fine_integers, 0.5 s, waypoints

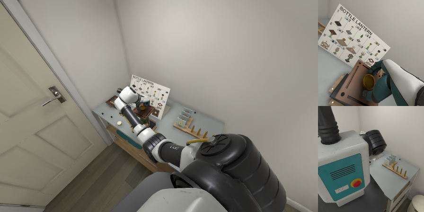R 549 -333 970, -1 1 -100, 26 -96 -1, 53, tips 15 13 124, 24 81 126, 7 80 126, -10 40 65, -22 39 59. Base. Head -41 46. Camera 53 -56 1559, 52 -46 -72, -66 -75 0
54881,-33279,97024,-31073,-4183,105,5275,1483,1284,12447,2383,8070,12563,663,8048,12572,-981,4011,6527,-2168,3910,5888,0,0,0,-7180,8016

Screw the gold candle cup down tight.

54992,-33410,96956,-24504,-19641,60,5255,1473,1272,12450,2383,8114,12565,665,8077,12572,-983,4016,6574,-2067,3909,5976,-9,-23,3,-7183,8016
